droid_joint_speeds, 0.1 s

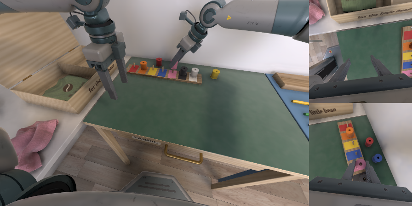R joints 110 28 -102 93 -75 59 5, 694 -25 872, 25 40 -88, 85 -53 0, 37. L joints 121 43 -93 128 118 -90 -13, 428 177 913, 0 0 -100, 99 -12 0, 80. Torso joints 471. Base. Camera 132 10 1192, 64 8 -76, 12 -99 0

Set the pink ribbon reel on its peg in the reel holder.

[-0.05, 0.01, -0.02, 0.02, -0.05, -0.05, 0.02, 0.74, 0.00, 0.00, 0.00, 0.00, 0.00, 0.00, 0.00, 0.37, 0.000, 0.000, 0.000, 0.00]
